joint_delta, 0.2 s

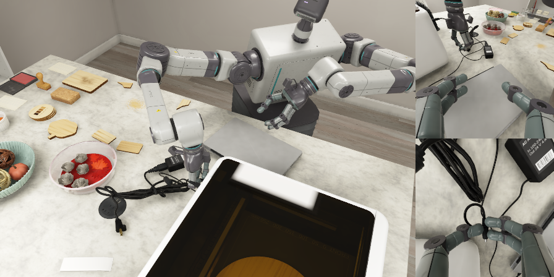R joints 19 108 -4 90 -66 88 35, 508 -532 961, 1 11 -99, -81 58 5, 4, tips 0 -11 130, 12 8 131, -12 11 131. L joints 115 10 -82 98 -75 45 -96, 403 -271 1073, -4 -81 -59, -100 5 0, 60, tips 0 39 145, 12 -38 146, -12 -38 147. Torso joints 138. Camera 1132 -696 1748, -70 21 -68, 30 95 0

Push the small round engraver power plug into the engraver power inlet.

R520521502494510520526496t500516489i500486492m500486492 L500501500501500500500501t500501501i500500500m500500500
